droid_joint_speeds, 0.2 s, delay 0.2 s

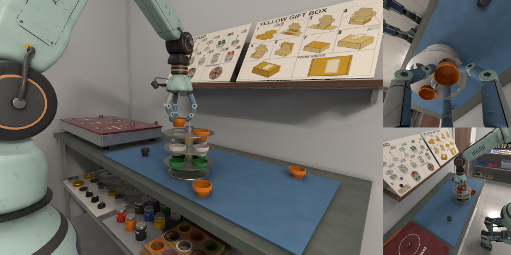R joints -12 11 102 -2 57 8, 437 91 203, 0 0 -100, 100 8 0, 49, tips 0 -33 146, 28 16 146, -29 16 147. Torso joints 230. Base. Camera -63 -448 291, 72 68 -17, 69 -72 2

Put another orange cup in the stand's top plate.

[0.00, 0.09, 0.09, 0.00, -0.18, 0.00, 0.76, 0.000, 0.000, 0.000, 0.000, 0.000, 0.000, 0.000, 0.000, 0.000, 0.000, 0.000, 0.000, 0.00]
